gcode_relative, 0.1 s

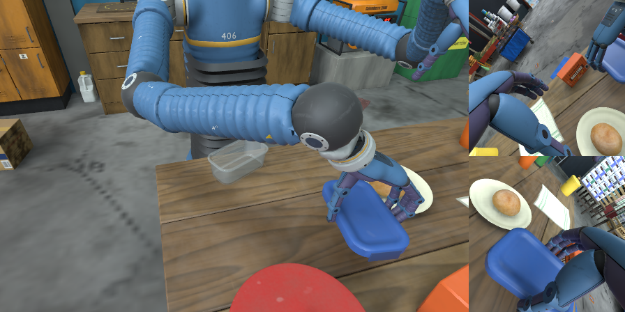R 962 27 119, 3 5 -100, 15 99 6, 91, tips 16 -9 143, 23 97 142, 6 97 142, -11 97 137. L 854 232 284, 0 0 -100, -100 0 0, 116, tips 15 27 139, 23 -111 142, 6 -111 142, -10 -112 137. Camera 1232 -282 505, -77 21 -61, 26 96 1

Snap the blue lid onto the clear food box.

T1 G91 G1 X-20.0 Y-8.8 Z7.6 A0.1 B-0.4 C-3.5 S76.7
T2 G91 G1 X0.0 Y-0.2 Z0.0
